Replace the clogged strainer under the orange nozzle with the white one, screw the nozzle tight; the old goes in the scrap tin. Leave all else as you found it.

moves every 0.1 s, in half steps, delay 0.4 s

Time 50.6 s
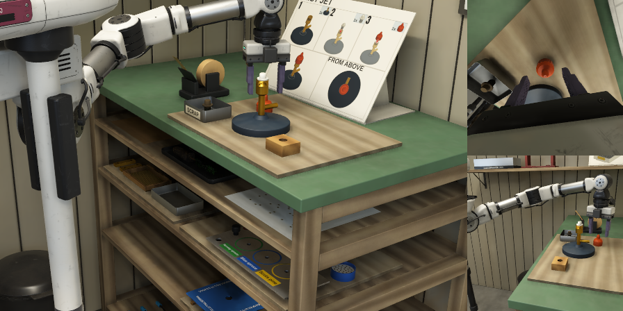C522 R522626673500600500598500521066e438585644

R500508500500500500460
hold
R500500500500500500460
R500500500500500500460
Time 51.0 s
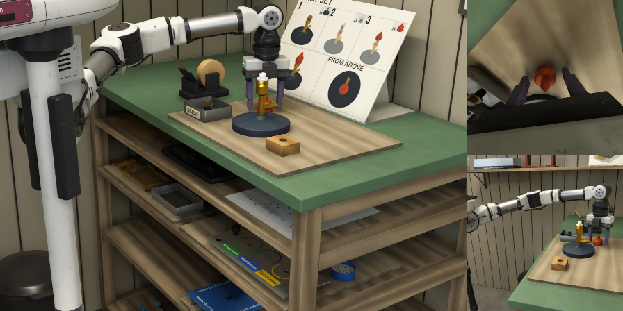C522 R522635673500600500598500521066e436589645

R500500500500500500490
R500500500500500500490
R500498500500500500490
hold
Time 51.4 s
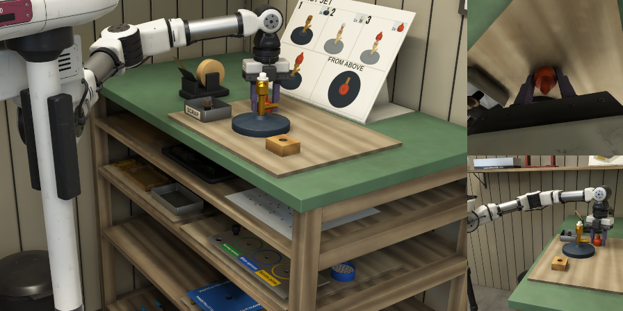C522 R522636673500600500598500521040e436590645

R500500500
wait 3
R500488500
R500472498500498500500
R499448494500488500500
R498432487500476500500
R498422481500464502500
